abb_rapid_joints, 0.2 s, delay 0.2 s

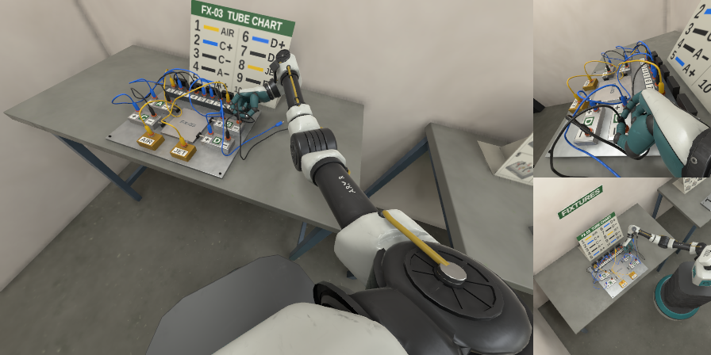R joints 72 19 43 71 -99 -10, 648 -210 63, -41 69 -60, 86 50 -2, 2, tips 18 34 107, 18 58 108, 7 45 63, -10 43 56, -22 42 51. Torso joints 208. Base. Head -27 48. Camera 143 -39 487, 46 -30 -84, -44 -89 8
MoveAbsJ [71.6,19.3,43.2,71.5,-99.3,-10.2], vmax, fine, tool0;
g_MoveTo 2.0;
Set_thumb [17.9,34.4,106.5];
Set_index [18.4,57.8,108.1];
Set_middle [6.5,45.0,62.5];
Set_ring [-10.1,43.0,56.1];
Set_little [-21.9,41.9,50.9];
Set_torso [207.6];
Set_base [0.0,0.0,0.0];
Set_head [-26.9,48.0];

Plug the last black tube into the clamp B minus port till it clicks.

MoveAbsJ [71.1,19.2,43.3,71.5,-99.1,-10.4], vmax, fine, tool0;
g_MoveTo 0.0;
Set_thumb [18.9,49.5,98.6];
Set_index [20.9,45.3,100.6];
Set_middle [6.6,44.6,62.8];
Set_ring [-10.2,43.3,55.9];
Set_little [-21.4,41.5,51.0];
